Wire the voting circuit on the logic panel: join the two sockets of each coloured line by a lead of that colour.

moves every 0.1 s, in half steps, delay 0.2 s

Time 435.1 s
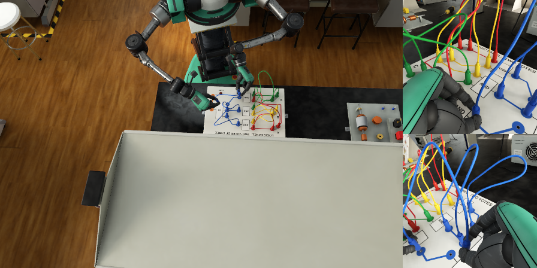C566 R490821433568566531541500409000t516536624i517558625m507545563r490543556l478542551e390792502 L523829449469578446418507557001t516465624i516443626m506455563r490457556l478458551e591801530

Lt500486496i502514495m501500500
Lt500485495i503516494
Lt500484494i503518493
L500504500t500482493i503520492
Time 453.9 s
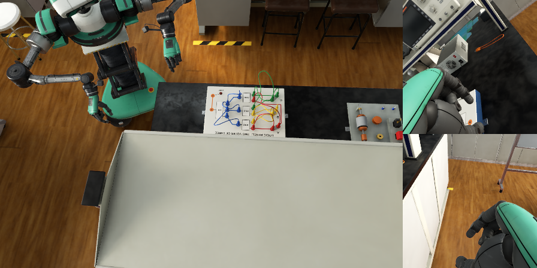C566 R348827418547586479464497407019t515523624i515570625m506544574r490541566l479539560e251782457 L439787464510597476491525597018t515477624i515430626m507456574r490460566l478461559e450778575

B502498501
B505497501
B510495502
B514492502
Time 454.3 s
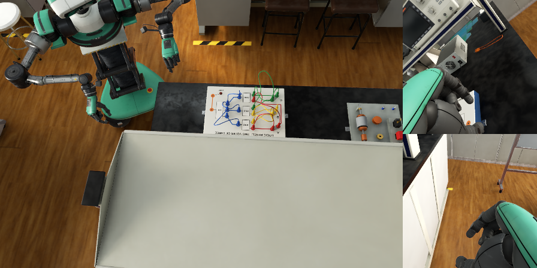C566 R347827418547586479464497407019t515523624i515570625m506544574r490541566l479539560e249782456 L439787464510597476491525596018t515477624i515430626m507456574r490460566l478461559e447778575

B518489503
B521487504
B525486504
B528484505
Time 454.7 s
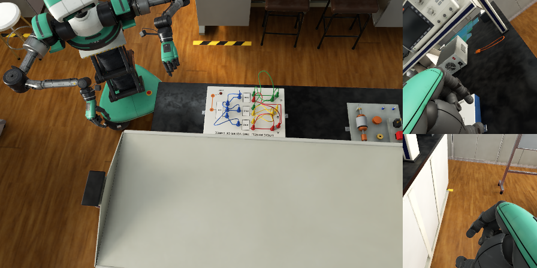C566 R346827411547586479464497407019t515523624i515570625m506544574r490541566l479539560e249782450 L438787458510597476490525596018t515477624i515430626m507456574r490460566l478461559e446778570

B531482505
B533480506
B536479506
B538477507
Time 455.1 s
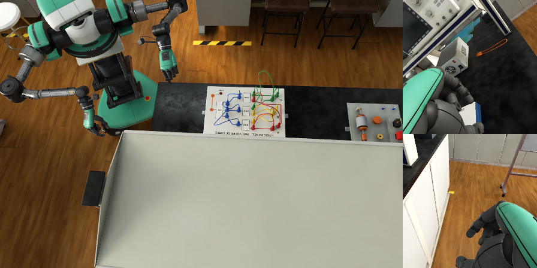C566 R346827397547586480466497406019t515523624i515570625m506544574r490541566l479539560e248782436 L437787446511597476489525596018t515477624i515430626m507456574r490460566l478461559e443778559

B540476507
B542476507
B543476507
B543475507
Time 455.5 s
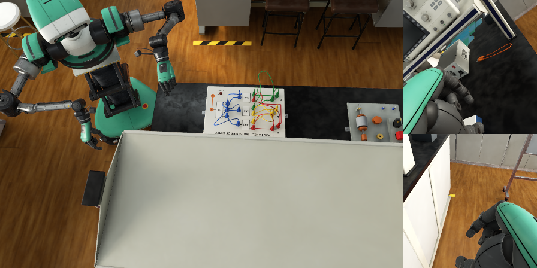C566 R346827380548586481468497405019t515523624i515570625m506544574r490541566l479539560e247782417 L435787430511597477487525596018t515477624i515430626m507456574r490460566l478461559e440778543

B543475507
B543475507
B542475507
B541476507
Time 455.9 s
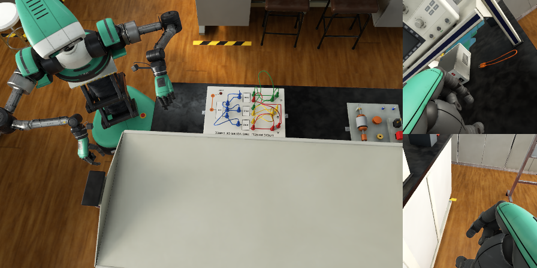C566 R346827359548586482470497405019t515523624i515570625m506544574r490541566l479539560e246782395 L434787411512597477485525596018t515477624i515430626m507456574r490460566l478461559e437778525

B540477507
B538478507
B536479506
B533480506
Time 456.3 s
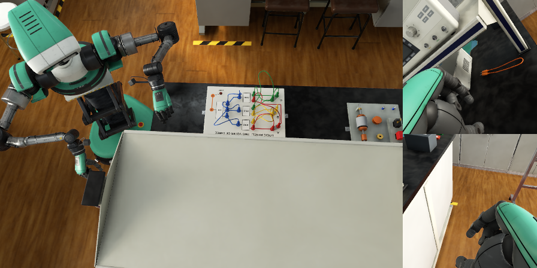C566 R346827341548586483472497404019t515523624i515570625m506544574r490541566l479539560e246782374 L434787394512597477483525595018t515477624i515430626m507456574r490460566l478461559e434778508

B530482505
B527484505
B525486504
B521488504
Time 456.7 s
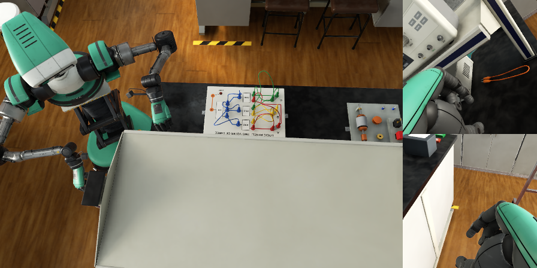C566 R346828325549586484473497404019t515523624i515570625m506544574r490541566l479539560e246782356 L433787381513597478481524595018t515477624i515430626m507456574r490460566l478461559e431778494

B517490503
B513492502
B509494501
B505497501
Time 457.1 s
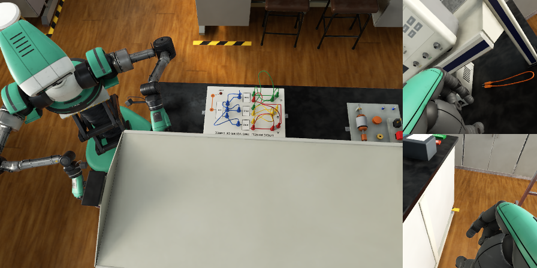C566 R347828316549586485474497403019t515523624i515570625m506544574r490541566l479539560e246782345 L433787372513597478480524595018t515477624i515430626m507456574r490460566l478461559e430778485

hold
hold
hold
hold
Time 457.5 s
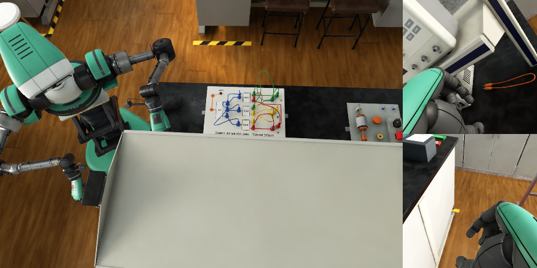C566 R347828314549586485474497403019t515523624i515570625m506544574r490541566l479539560e246782342 L433787371513597478480524595018t515477624i515430626m507456574r490460566l478461559e430778482

hold
hold
hold
hold
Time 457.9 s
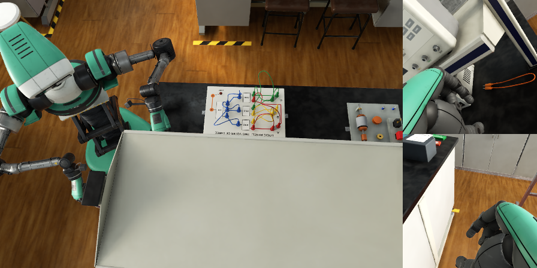C566 R347828314549586485474497403019t515523624i515570625m506544574r490541566l479539560e246782342 L433787371513597478480525595018t515477624i515430626m507456574r490460566l478461559e430778482

R506500505500496500500 L506514492499502494500t501495500i500505500
R514502511500492500500 L514532483500502487500t501495499i501504499m500500499
R522502517500488500500 L524556470500504477500t500497500i500502500m499500500
R530502524501486498500 L531574458502506468500t500499500i500502500
R539504531501480498500 L536590447500508462500t500495499i500506499m500500499r500500499l501500499
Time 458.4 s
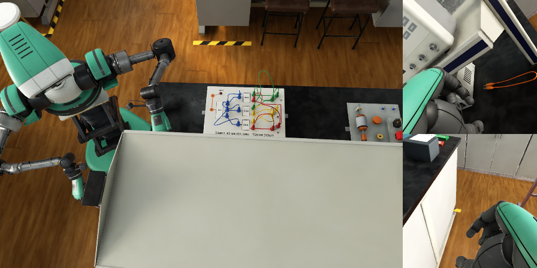C566 R349828316549586486477497403019t515523624i515570625m506544574r490541566l479539560e247782342 L435790369517596477482525595013t515473624i515433625m507456574r490460566l478461559e430779482

R546506536501476498500 L544600438498508458500t500501500i500501500m501500500r500500501l501500500
R551506542501474498500e525500497 L549600429496512456500t500496499i500504499m500500499r500500499
R554508545501472498500e528498497 L553590420499514456500t500501501i499498501m500500501r500500501
R557508545501470498500e530500498 L562568411505514458500t500498500i500502500m499500500r500500499
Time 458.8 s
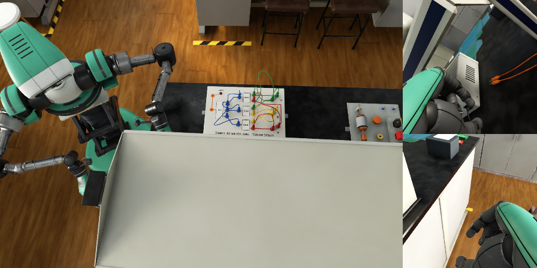C566 R356829322551586493490498400019t515523624i515570625m506544574r490541566l479539560e250784341 L443807358539589476494528596008t515470624i516437625m506456574r490460565l479461559e431783476

R557508545501470498500e530506498 L568550401511514460500t501494499i501506499m500500498r500499498l500500498
R557506545501470498500e533506500 L559548393515514458500t500501500i500499500m500500501r500500501l500500501e492522387
R555508543501470498500e534506499 L541558390518514458500m500500501r500500501l500500501e480522380
R553504542501472498500e533504500 L528562390518514458500e469524378
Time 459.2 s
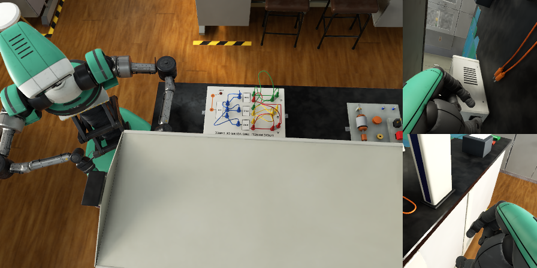C566 R368830331552585505511499401019t515523624i515570625m506544574r490541566l479539560e257784341 L457821340560575474512523597006t515468624i516439625m506456573r490460565l479461559e432789459

R549506538501474498500e532504502 L522564395517512462500e454526380
R542504533501478498500e529504502 L514546404511508470500e447520389
R533504529501482498500e523504503 L506526415506506479500
R524502521501488498500e517504501 L499508433
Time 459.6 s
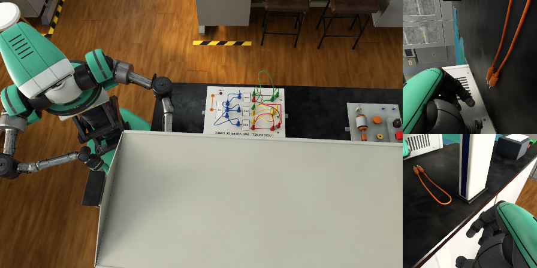C566 R380832341550585516531499405019t515523624i515570625m506544574r490541566l479539560e264785341 L465835318577560477525505597010t515471624i516436625m506456574r490460566l479461560e426794434

R516500515501492498500e512502501 L497498449
R509500507 L498496473
R503498502 L500494490
hold
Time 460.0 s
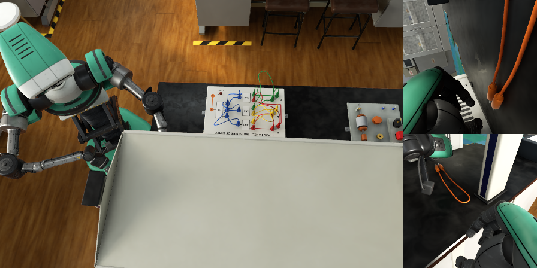C566 R385833345549584522541500409019t515523624i515570625m506544574r490541566l479539560e269785341 L465839303581554477528499596010t515471624i516436625m506456574r490460566l479461560e415795417

hold
hold
hold
hold
L499496502
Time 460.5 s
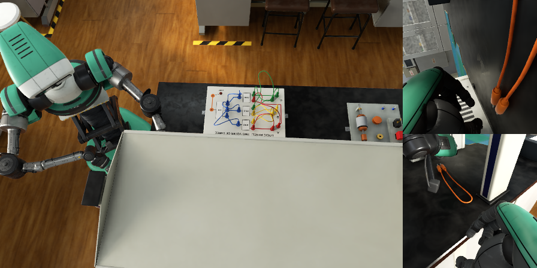C566 R386833346549584522541500409019t515523624i515570625m506544574r490541566l479539560e269786342 L465838302581554477528500596010t515471624i516436625m506456574r490460566l479461560e414795415

hold
L500498500
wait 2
L490500500t500504500i500495500
L480502502
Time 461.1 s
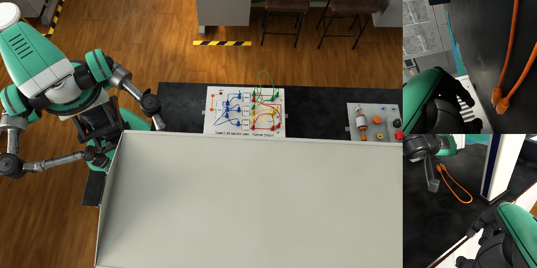C566 R386833346549584522541500409019t515523624i515570625m506544574r490541566l479539560e269785341 L465838302581554477528500596010t515471624i516436625m506456574r490460566l479461560e414795416

L469506504
L461510505i499499500
L452510506502502501500
L451510504
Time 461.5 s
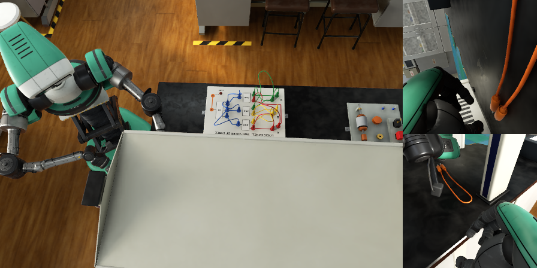C566 R386833346549584522541500409019t515523624i515570625m506544574r490541566l479539560e269785341 L461839302581554477528500596016t515475624i516431625m506456574r490460566l479461560e415796417

L459510503
L470512502
L484512500
L493516499
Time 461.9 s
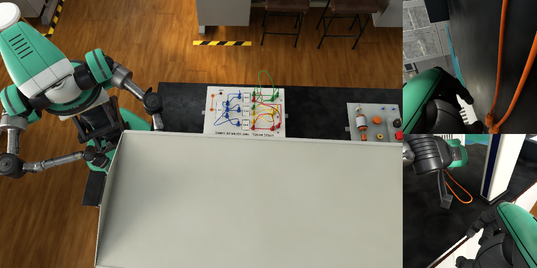C566 R386833346549584522541500409019t515523624i515570625m506544574r490541566l479539560e269785341 L452841303581554476529500596016t515475624i515431625m506456574r490460566l479461560e416798419

L499518502
L500518503
L501514506
L501508508
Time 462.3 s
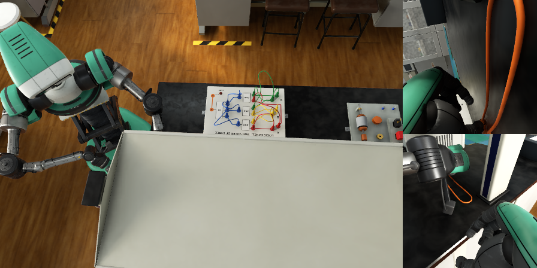C566 R386833346549584522541500409019t515523624i515570625m506544574r490541566l479539560e269785341 L450845303581554476528500596016t515475624i515431625m506456574r490460566l479461560e416799419

L504504514
L506500515
L509500512
L513500506
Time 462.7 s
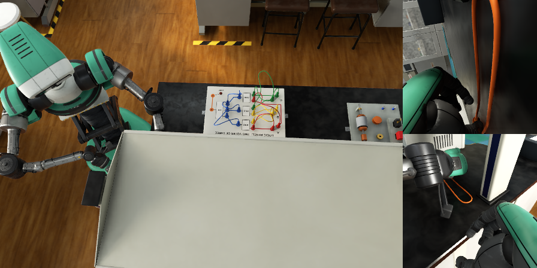C566 R386833346549584522541500409019t515523624i515570625m506544574r490541566l479539560e269785341 L451846305581554476528500596016t515475624i515431625m506456574r490460566l479461560e416801420

L516500500
L515498497
L515498494
L517498495
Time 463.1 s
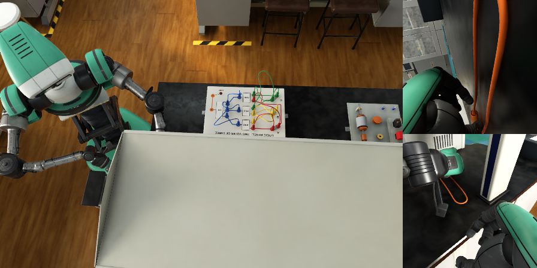C566 R386833346549584522541500409019t515523624i515570625m506544574r490541566l479539560e269785341 L454846306581554476528500596016t515475624i515431625m506456574r490460566l479461560e417800422

L518498496
L517498495
L512502494
L508504493
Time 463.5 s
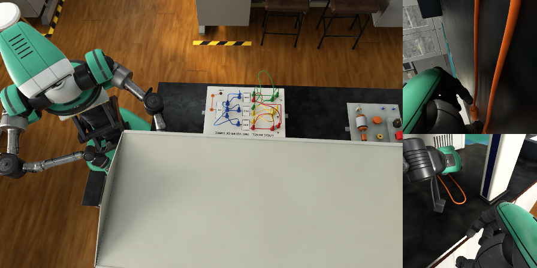C566 R386833346549584522541500409019t515523624i515570625m506544574r490541566l479539560e269785341 L457846305581554476528499596016t515475624i515431625m506456574r490460566l479461560e416800420

L504504495
hold
hold
Lt501498500i500503500
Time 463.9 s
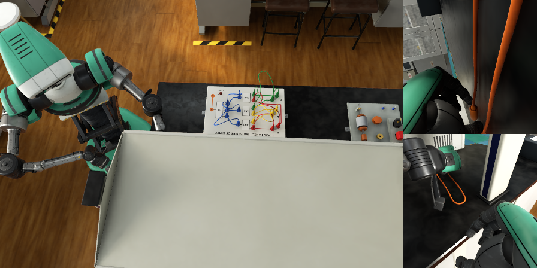C566 R386833346549584522541500409019t515523624i515570625m506544574r490541566l479539560e269785341 L459847304581554476529499596016t514475624i515432625m506456574r490460566l479461560e415800418

Lt501496500i501505500
hold
Lt501496500i501506500
Lt500496501i500506500
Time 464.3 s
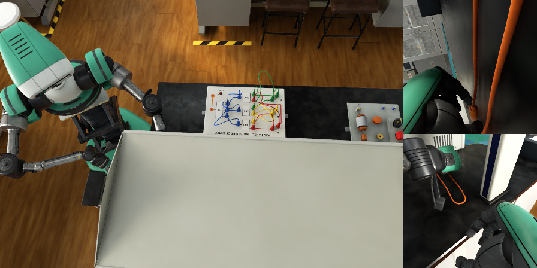C566 R386833346549584522541500409019t515523624i515570625m506544574r490541566l479539560e269786342 L459847303581554476529500596013t514473624i515433626m506457574r490460566l479461560e415800418

Lt500496500i500507499
Lt500496500i501508499
Lt501494500
Li501507500
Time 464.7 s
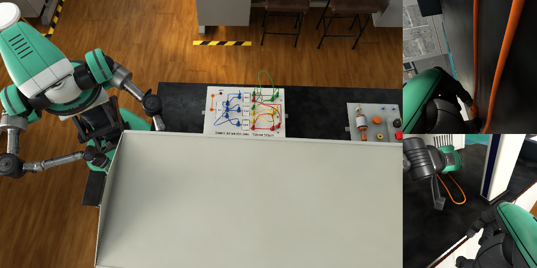C566 R386833346549584522541500409019t515523624i515570625m506544574r490541566l479539560e269786341 L459847303581554476529500596007t514469625i515437626m506457574r490460566l479461560e415800418

Lt500495500i501507500
Lt501497499i501505499
Lt501492497i502509496m500500498r500500498l500500498
Lt502487495i503513494m500500497r500500497
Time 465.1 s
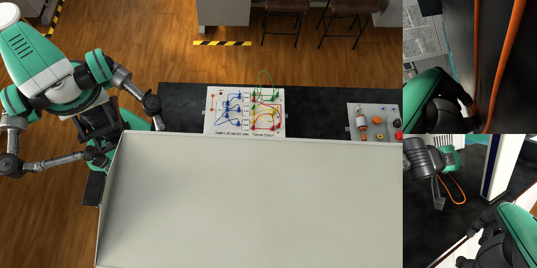C566 R386833346549584522541500409019t515523624i515570625m506544574r490541566l479539560e269786341 L458846303581554476529500596002t514466625i515441627m506456574r490460566l479461560e415800418

Li503514494m500500497r500500497l501500497
Lt501488496i502515495m500500497r500500497
Lm500500497r500500497l501499497
Lm500500497r500500497
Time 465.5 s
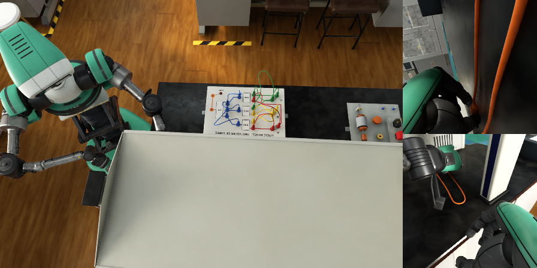C566 R386833346549584522541500409019t515523624i515570625m506544574r490541566l479539560e269785341 L459846303581554476529500596000t515463624i516441626m506456571r490460563l479461557e415800418

Lm500500497r500500497l500500498
Lm500500497r500499497l500500498
L500502503
L500500503m500500497r500499498l500499498
hold
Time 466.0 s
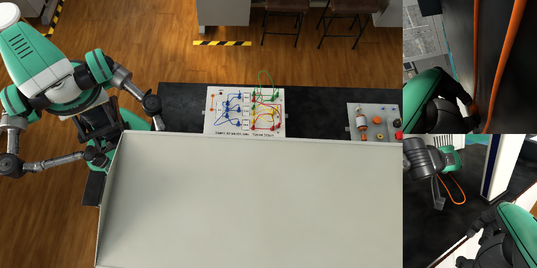C566 R386833346549584522541500409019t515523624i515570625m506544574r490541566l479539560e269785341 L459847303581554476529500596000t515464624i516441626m506456567r490460559l479460554e415800418

hold
L500500500t501492498i502511496m500499498r499499499l500499499
Lt501496499i501508498m500499499
Lm500500501r500499500
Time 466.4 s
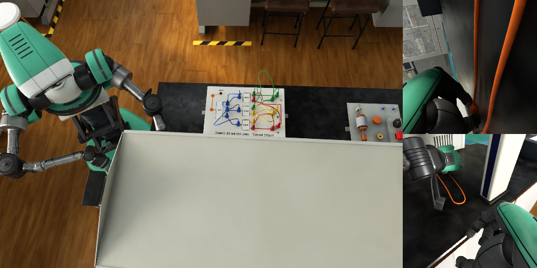C566 R386833346549584522541500409019t515523624i515570625m506544574r490541566l479539560e269786341 L459846304581554476529500596000t515464624i516441626m506456564r490459557l478459552e415800418

Lt501494499i501507498r500500501l501500501
L500498500t501492498i501508497l501501501
R502500501 L499488502
L501476506499500502500t501491497i501509497r500499500
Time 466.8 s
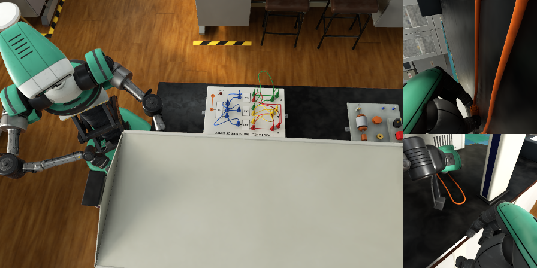C566 R386833346549584522541500409019t515523624i515570625m506544574r490541566l479539560e269785341 L459846304581554476529500596002t515465625i516442626m506456565r490458557l478458552e415800418

R503500502 L500472523499496504500m500500499r500499499l500500499e524482524
R505498504 L498476544500494510500
R505498504 L495482568500492516500
R505498504 L496484586499488517500t502490497i502510496l500499500
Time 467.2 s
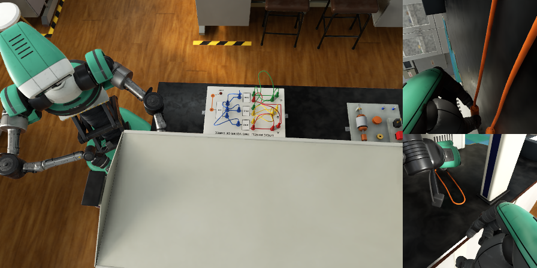C566 R386833346549584522541500409019t515523624i515570625m506544574r490541566l479539560e269786341 L459843305580555477528500596001t515465624i516442626m506456565r490458557l479459552e417798421

R506500505 L496484599500486520500t502488497i502512496m500500499
R508500503 L497482604498486522500t501486496i502514495r500499499l500499500
R508498503 L495476606499484524500t501485495i502515495l500500499
R508498503 L494470605499484524500t502483494i503517494
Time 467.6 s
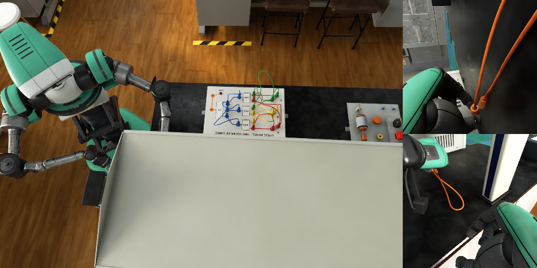C566 R387833346549584522541500409019t515523624i515570625m506544574r490541566l479539560e271786342 L457839322575564482520504598001t515465624i516442625m506455564r490457557l478458552e426796437

R508498503 L492456598500484526500i503518493e516466586
R509500505 L489442591500482526500e511462577
R511500506 L487424578499482527500m500499499e505464565
R511500506 L485416567499482527500e502468550
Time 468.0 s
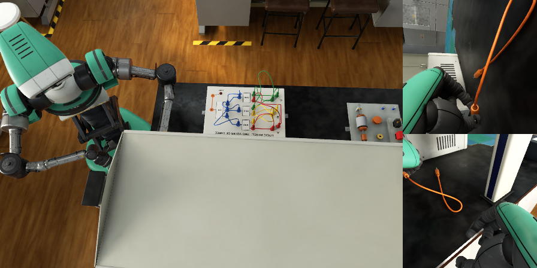C566 R389833347549584522541500409019t515523624i515570625m506544574r490541566l479539560e272786342 L456833344565575488509508599000t515464624i516442626m506456563r490457556l478458551e432791457

R510498503 L485404552499484527500
R509500505 L482398542500484526500
R511498506 L483392535500484526500
R511500506 L482390529499484524500
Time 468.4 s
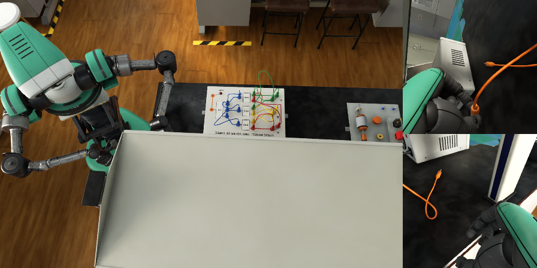C566 R391833348549584522541500409019t515523624i515570625m506544574r490541566l479539560e275786342 L452817358551586494495510599001t515464624i516443626m506455562r490457556l478458551e432784468

R509500505 L483390525499484524500
R509500505 L481390524499484524500
R510500503 L484390520500484526500
R508500503 L482390516500484526500e499466459
